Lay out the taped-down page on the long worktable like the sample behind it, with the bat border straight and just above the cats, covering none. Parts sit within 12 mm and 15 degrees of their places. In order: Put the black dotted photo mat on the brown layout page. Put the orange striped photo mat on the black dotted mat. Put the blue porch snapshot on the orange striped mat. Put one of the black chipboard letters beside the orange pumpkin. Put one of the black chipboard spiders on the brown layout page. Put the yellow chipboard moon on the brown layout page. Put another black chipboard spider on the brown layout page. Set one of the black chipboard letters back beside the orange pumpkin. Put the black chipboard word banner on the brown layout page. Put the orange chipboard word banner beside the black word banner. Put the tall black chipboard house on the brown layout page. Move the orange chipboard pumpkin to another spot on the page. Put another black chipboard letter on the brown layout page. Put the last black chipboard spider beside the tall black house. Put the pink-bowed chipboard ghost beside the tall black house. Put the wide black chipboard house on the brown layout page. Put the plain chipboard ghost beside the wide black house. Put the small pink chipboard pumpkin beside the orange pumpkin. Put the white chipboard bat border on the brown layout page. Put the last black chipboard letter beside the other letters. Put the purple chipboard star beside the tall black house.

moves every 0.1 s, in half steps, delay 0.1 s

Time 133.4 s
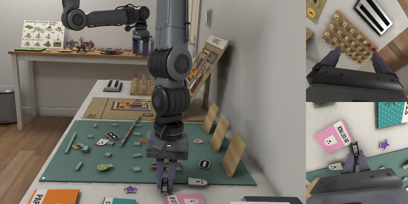C516 R512598412500600500400500506016e509456435 L484556662500600500447500585094e409511611

R500464500
R500476500
hold
hold
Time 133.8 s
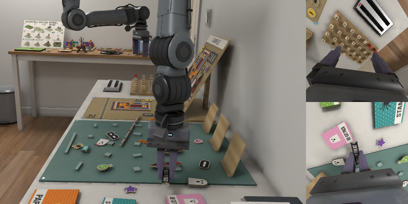C516 R512592412500600500400500506016e511449433 L484556662500600500447500585094e409511611

hold
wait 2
R494494513
R487490529
R477490554
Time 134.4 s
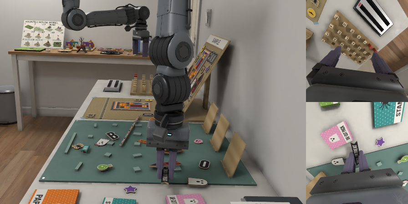C516 R511592414500600500400500506016e511448433 L484556662500600500447500585094e409511611

R466494577501498498500
R459498594
R456500601500498500500
R457500604
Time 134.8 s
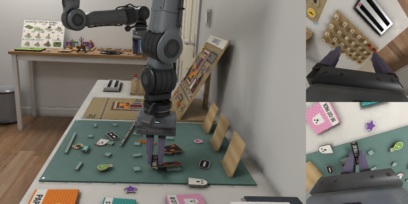C516 R504591429500600500400500505016e512445432 L484556662500600500447500585094e409511611

R454500605500498500500
R454500605
R454500605502498501500
R455500603e504536515
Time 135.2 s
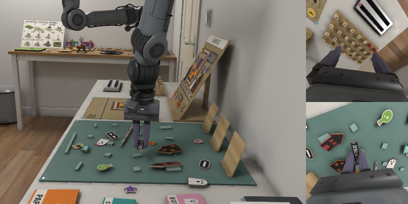C516 R494590453501600500400501504016e512449433 L484556662500600500447500585094e409511611

R455500603500498500500
R455502603500498500500
R453502602500498500500
R453500602500498500500
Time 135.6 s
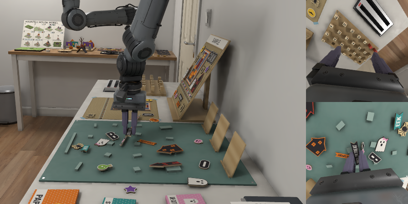C516 R483591478500600500400500502016e511461439 L484556662500600500447500585094e409511611

R454500605500498500500
R454500605500498500500
R455500603500498500500
R455500603500498500500e486570554
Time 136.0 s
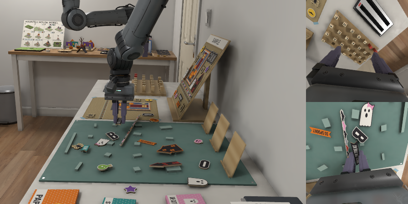C516 R474590499500600500400500500016e509472444 L484556662500600500447500585094e409511611

R455500603
R455500603500498500500
R453500602
R454500605500498500500
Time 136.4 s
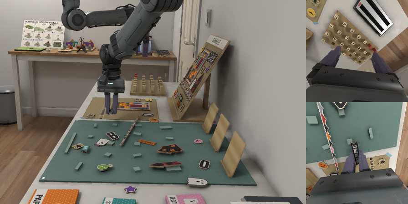C516 R464591522500600500400500499016e504488457 L484556662500600500447500585094e409511611

R454502605500496500500
R455508603
R456514601
R457518595500498500500
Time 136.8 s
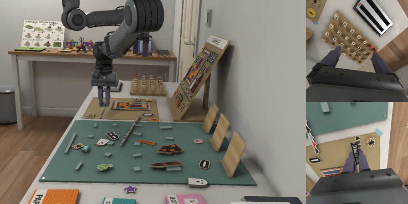C516 R452592548501600500400501497016e489504477 L484556662500600500447500585094e409511611

R462520584e465530583
R474524561e480518566
R486526538
R493524514
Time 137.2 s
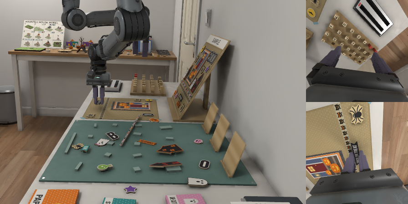C516 R445596564501600500400501496016e484509489 L484556662500600500447500585094e409511611

R498518504
R501512498
R500508500500500500510
R500504500500500500506
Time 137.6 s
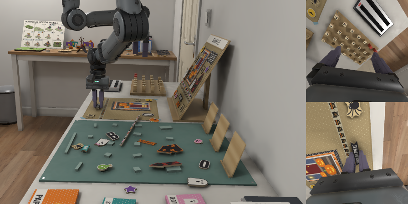C516 R444600565501600500400501496016e483509493 L484556662500600500447500585094e409511611

hold
hold
hold
hold
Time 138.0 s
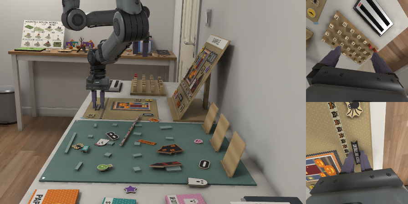C516 R444601565501600500400501496022e483509493 L484556662500600500447500585094e409511611

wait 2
R500492500
R501482498500500500540
R506474487500500500540
R515470474500504500540
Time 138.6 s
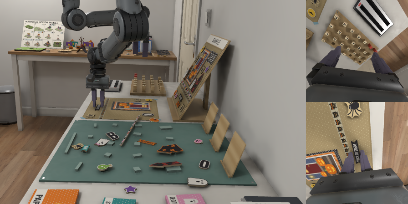C516 R444599565501600500400501496022e483509492 L484556662500600500447500585094e409511611

R531470448500508500540
R546474427500510500538
R556480412500512500500
R558486406500514500500
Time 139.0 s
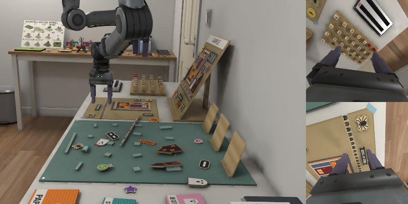C516 R451592555500600500400500501062e487506479 L484556662500600500447500585094e409511611

R558494402500514500500e540448417
R560500403500514500500e540442424
R560502403500516500500e536438429
R558500402500516500500e532436433
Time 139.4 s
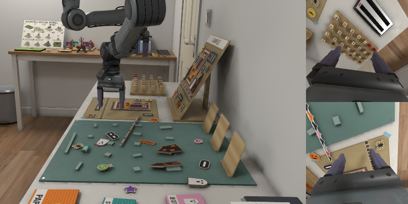C516 R464590533500600500401500512074e496494460 L484556662500600500447500585094e409511611

R560500403500514500500e529434438
R561500405500514500500e528432445
R559500404500514500500e526430453
R558500402500514500500
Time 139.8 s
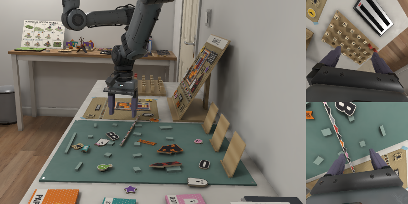C516 R478590512500600500403500524074e503479446 L484556662500600500447500585094e409511611

R560502403500514500500
R558502404500514500500
R554500411500514500500
R549502420500512500500
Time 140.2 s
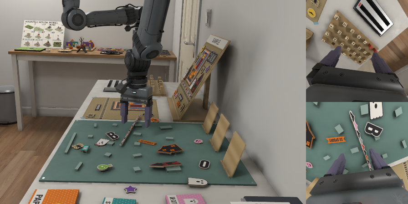C516 R492591487500600500407500535074e508461436 L484556662500600500447500585094e409511611

R535508444500508500500
R521512468500504500500
R509510487
hold
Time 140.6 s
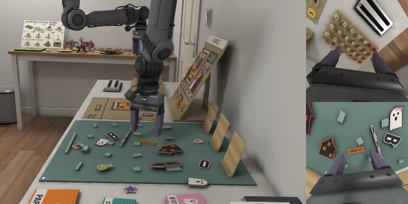C516 R499592477500600500409500540074e509457435 L484556662500600500447500585094e409511611

R500500500
hold
R500502500
R500516500
R500530500498502499500
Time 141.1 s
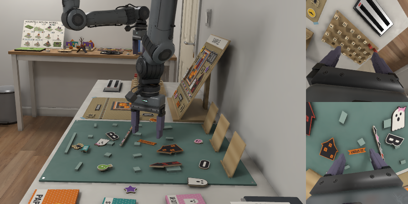C516 R499593476500600500409500540074e509458435 L484556662500600500447500585094e409511611

R499532502
R499526502500500500500
R500516500
R501506498
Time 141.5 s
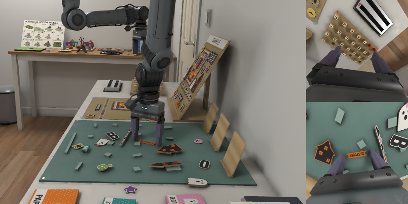C516 R499599476500600500409500541074e507463437 L484556662500600500447500585094e409511611

hold
R500500500500500500483
hold
hold
hold
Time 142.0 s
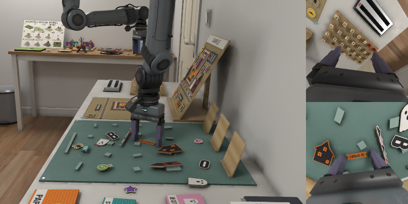C516 R499600476500600500409500541070e507464437 L484556662500600500447500585094e409511611

hold
hold
R500498500500500500495
R500490500
R500480500
